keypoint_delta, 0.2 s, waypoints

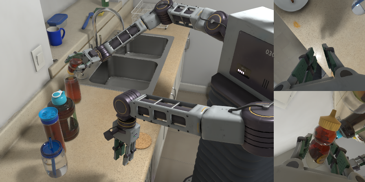R -299 631 1067, -50 -21 -84, 64 56 -52, 55. L -48 758 626, -9 99 -11, -80 0 60, 29. Camera 893, 0 60 80, 100 0 0

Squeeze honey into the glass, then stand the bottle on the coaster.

R500499500506506495494496505 L500500500
